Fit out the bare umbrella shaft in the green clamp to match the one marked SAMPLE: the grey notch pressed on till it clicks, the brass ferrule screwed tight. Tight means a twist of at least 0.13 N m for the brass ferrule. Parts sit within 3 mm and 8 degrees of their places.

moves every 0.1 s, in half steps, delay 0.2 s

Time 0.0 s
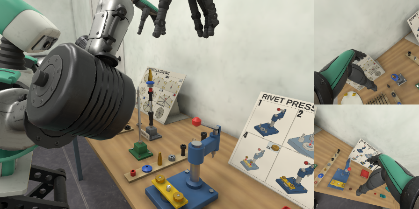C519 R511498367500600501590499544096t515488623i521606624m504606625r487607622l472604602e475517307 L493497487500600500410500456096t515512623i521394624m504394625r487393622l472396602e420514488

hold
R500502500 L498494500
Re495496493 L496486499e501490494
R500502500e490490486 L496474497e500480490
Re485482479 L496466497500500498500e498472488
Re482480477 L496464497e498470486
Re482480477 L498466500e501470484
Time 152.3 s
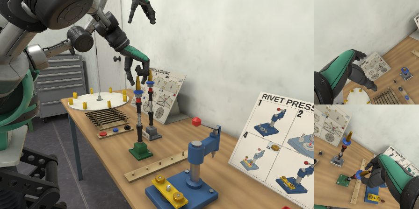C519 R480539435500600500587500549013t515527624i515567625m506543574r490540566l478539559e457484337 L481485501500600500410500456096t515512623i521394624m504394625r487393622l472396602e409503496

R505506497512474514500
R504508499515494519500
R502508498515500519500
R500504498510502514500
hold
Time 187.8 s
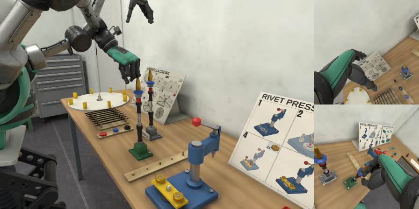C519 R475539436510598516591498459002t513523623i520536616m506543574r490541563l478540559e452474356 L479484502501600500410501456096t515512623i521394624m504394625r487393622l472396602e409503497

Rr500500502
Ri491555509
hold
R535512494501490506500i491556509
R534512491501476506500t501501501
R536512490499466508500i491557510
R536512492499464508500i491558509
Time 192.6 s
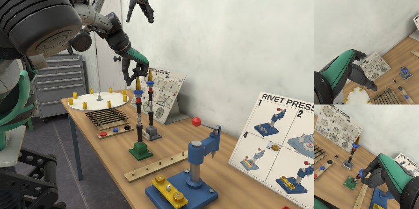C519 R476539433492598516578496562000t515525625i520535616m506543574r490541566l479539560e458493325 L479483500501600500410501456096t515512623i521394624m504394625r487393622l472396602e409503496

hold
Ri493559510
R525514510t500502499i492560509
R517508505t500499500i493559509
R512500500i494558507
R507492497i494558505
R505484495i495555504
R509476497i496548502
R514472500
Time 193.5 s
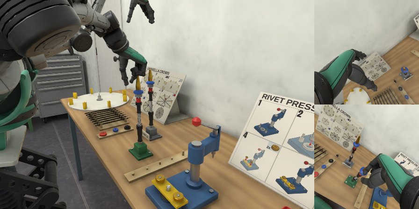C519 R474538431491599515578498562007t515525625i518550622m506543574r490541566l479539560e457493324 L480484501500600500410500456096t515512623i521394624m504394625r487393622l472396602e409503496

R520468501i496532498
R526470504
R525474506i495509498
R520482513i500481501
R521490518i502475501e505488521
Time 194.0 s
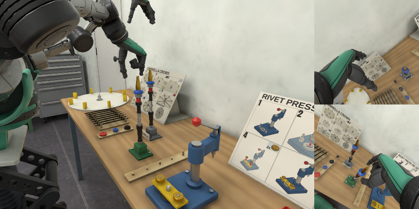C519 R475531431490599514579499562030t515524625i514595625m506543574r490541566l479539560e456491324 L481485502500600500410500456096t515512623i521394624m504394625r487393622l472396602e409503497

R519498517i502480500
Ri501491500
hold
hold
hold
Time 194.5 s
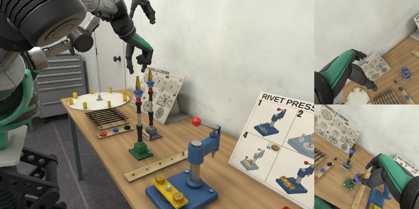C519 R480528435490598514579500562018t515524625i514571625m506543574r490541566l479539560e457489328 L481484502500600500410500456096t515512623i521394624m504394625r487393622l472396602e409503496

hold
R500514502t500502499i500497499
R500528502t500502500i500497500
R500542500
R500544498i500499500
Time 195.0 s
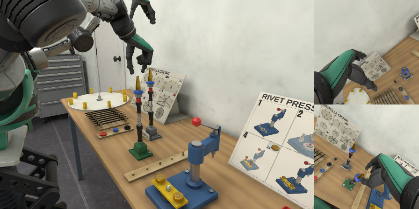C519 R480529435490598514579499562016t515525624i515569626m506543574r490541566l479539560e457489328 L481484501500600500410500456096t515512623i521394624m504394625r487393622l472396602e409503496

R498542498
R498536500
R500522500
hold
hold
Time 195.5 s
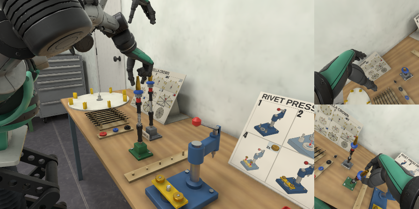C519 R480539435490598514579499562014t515526625i515567625m506543574r490541566l479539560e459493327 L481485501500600500410500456096t515512623i521394624m504394625r487393622l472396602e409503496

R498498500
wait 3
Rt500506500i500495500
R500500500
R500500500500502500500t500506500i500494500
Rt500506500i501494500
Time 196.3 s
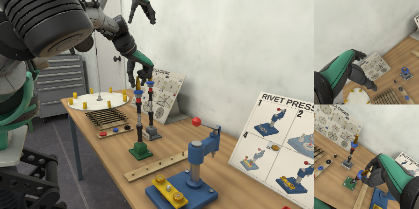C519 R480541435490598514579499562010t515529625i515565626m506543574r490541566l479539560e459493327 L481485501500600500410500456096t515512623i521394624m504394625r487393622l472396602e409503496

R500500500500502500500t500506500i500499500
Rt501511496i502489496m500500499r500500499l500500499
R500500500t503521491i504479491m500500497r500500497l500500498
R500500500500502500500t504529486i506471486l501500497e497492504
R500498500500508500500i505472487m500500497r500500497
R498498502500516500500m500500497r500500497l501501497
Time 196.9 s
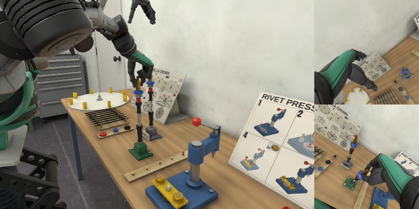C519 R480541435490598514580499560003t515534624i516561625m506543573r490541565l479539559e459493327 L481485501500600500410500456096t515512623i521394624m504394625r487393622l472396602e409503496

R498498500500520500500m500500497
R498498500500522500500t504525490i504476490m500500497r499500497l500500498
R498498500500524500500t505522491i504478491m500500497l500500498
R498498500500524500500t505519493i502482493m500500497r500501497l500500498
R498498502500524500500t505521492i501479491m500500497l500501498
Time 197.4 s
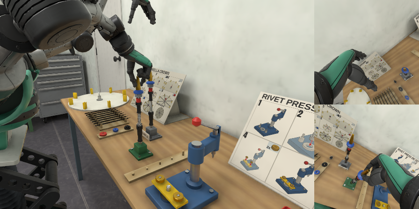C519 R480541435491598516586499551002t513535624i516560625m507544568r491540561l480540555e458490329 L481485501500600500410500456096t515512623i521394624m504394625r487393622l472396602e409503497

R498498502498524500500t506522492r500501498
R498498500498524500500t507523491i503478491m500501498r499501498l500501499e494478523
R498500500500524500500t508523491l500501499
Rt508526489i500475488m500501499r500501499
R500498502t509529487i495475486r500501499
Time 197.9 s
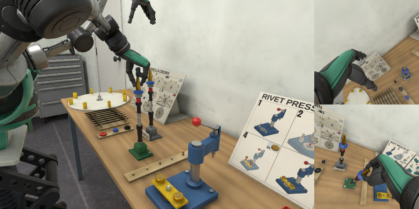C519 R480541435495598517596500529002t512535624i520559625m507544564r490542557l479541552e457486334 L481485501500600500410500456096t515512623i521394624m504394625r487393622l472396602e409503496

Rt511525490i496478489
Rt515527488i500477488
R501500496500500500500t518529487
Rt519529487i504477489
Rt519529487
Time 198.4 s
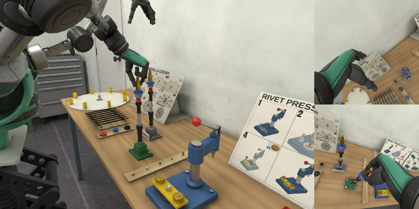C519 R479541436496598518597500523001t507535623i517557624m507545563r490543556l478541551e457484336 L481485502500600500410500456096t515512623i521394624m504394625r487393622l472396602e409503497

hold
Rt520530486i504477489
Rt518529487i504479490
R500500488t495502500i501491497
R496498485498502500500t486479508i500503501
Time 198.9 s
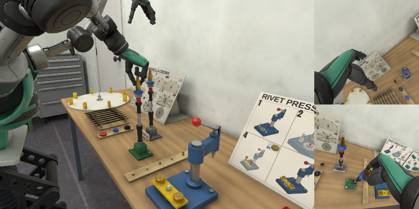C519 R479541437496598518597499524000t515537623i516557624m507545563r490543556l478541551e457484336 L481485502500600500410500456096t515512623i521394624m504394625r487393622l472396602e409503497

R496498485t486478508i500505501
Rt487482505i500504500
Rt491490502i500502500
Rt491496499i500502500
Rt493497499i500502500
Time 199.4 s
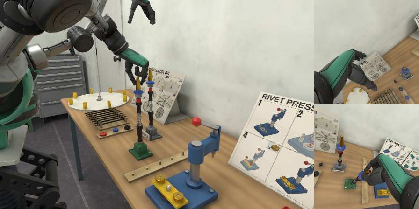C519 R479540436497598517597499523001t520537624i517560625m507545563r490543556l478541551e457484336 L481485502500600500410500456096t515512623i521394624m504394625r487393622l472396602e409503496

Rt495498499
R498500500500498500500t501498500i499501500m500499503r500499502l500499502
R500500498500492500500t505499501m500499506r500499503l500499503
R501500496500488500500t506500501i499501500m500499504r500498507l501497504
R501500496500488500500m500500507l501499505
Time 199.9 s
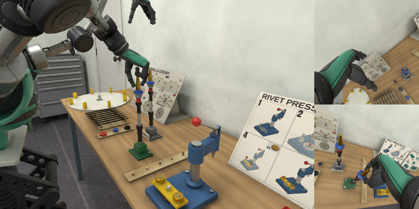C519 R480541435497598517597499523010t508529623i516563625m507545563r490542556l478541551e457484335 L481485502500600500410500456096t515512623i521394624m504394625r487393622l472396602e409503496

R500500498500492500500t503500500r500500504
Rm499500505r500500503l500500503
R500498500
Rr500500502l500500502
Rm500500501
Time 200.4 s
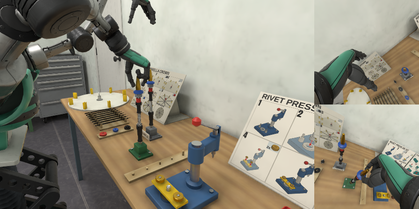C519 R480541434495598517595499531010t515529624i515565625m506543573r490541564l479539558e457486333 L481485501500600500410500456096t515512623i521394624m504394625r487393622l472396602e409503496

Rr500500501
Ri500501500
Rt500504500i500497500
R498500500
hold
Rt500503500i500496500
R500500500500502500500t500503500
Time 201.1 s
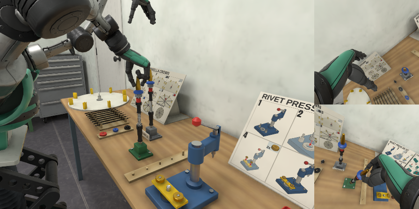C519 R480541434495598517595499530006t515532624i515563625m506543574r490540566l478539560e457486333 L481485501500600500410500456096t515512623i521394624m504394625r487393622l472396602e409503496

Rt500499500i500501500
R498500500500502500500t501511496i502489496m500500499r500500499l501500499
Rt503522491i504478491m500500497r500500497l501500497
R498500502500506500500t503528488i505472487
R498498502500512500500m500500497r500500497l501500497
R498498502500518500500m500500497r500500497
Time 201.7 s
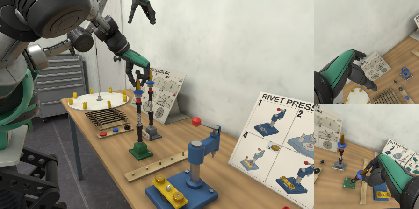C519 R480541434495598517596499529002t515535623i516560625m506543573r490540565l479539559e457486333 L481485501500600500410500456096t515512623i521394624m504394625r487393622l472396602e409503496

R498498502500522500500m500500497r500500497l500500498
R497498504500524500500t505527488m500500497r500500497l500500498
R497498504500524500500
R497498504500518500500m500500497r500501497l500501498
hold
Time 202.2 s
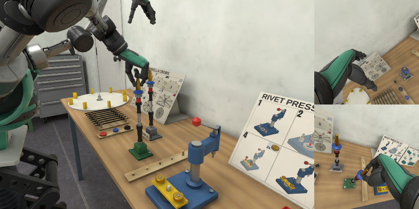C519 R480541434498598517599500513001t513536623i516560625m506544568r490540560l479539555e457483337 L481485501500600500410500456096t515512623i521394624m504394625r487393622l472396602e409503496

Rm500500497l500501498
Rt508526489r499501499
hold
R500498502500506500500m500501499r500501499l500501499
R499498504500516500500e495486519
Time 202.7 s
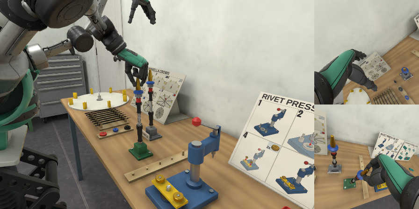C519 R480541434499598518600500505001t512536623i517560625m506544564r490541557l478541552e457482340 L481485501500600500410500456096t515512623i521394624m504394625r487393622l472396602e409503496

R499498506500522500500
R497498506500524498500t510526488m500501499r500501499
R499498506500518498500
hold
hold
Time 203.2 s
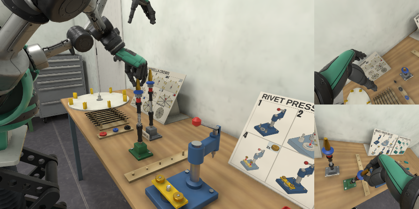C519 R479541435502598517599500490001t511536623i517560625m506545563r490543556l478541551e456479344 L481485501500600500410500456096t515512623i521394624m504394625r487393622l472396602e409503496

R499498504500510500500t513526488i504472486
R499498504500520500500t514527488
R499498506500524500500
R499498506502524500500
Rt515527487i504472486
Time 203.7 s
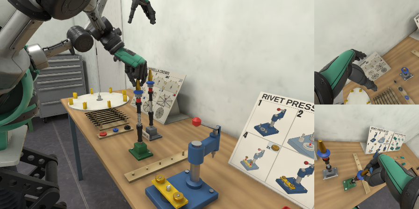C519 R479541434504598517598500481001t510536623i517559625m506545562r490543556l478541551e455478347 L481485501500600500410500456096t515512623i521394624m504394625r487393622l472396602e409503496

R499498504500506500500t517527487
hold
hold
R501498508500510500500t517529486
R500498510500520500500t517530485i506472485
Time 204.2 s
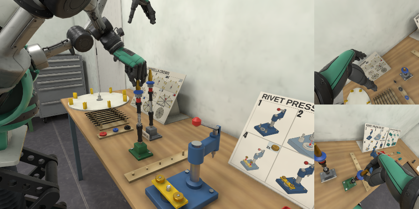C519 R479541434505598517596500471000t511537622i516559625m506545562r490543556l478541551e455477350 L481484501500600500410500456096t515512623i521394624m504394625r487393622l472396602e409503496

R500498512500524498500e493488533
R502498512502522498500i506472486e493490531
R504498515502514498500
R504498513502506500500
R504498513
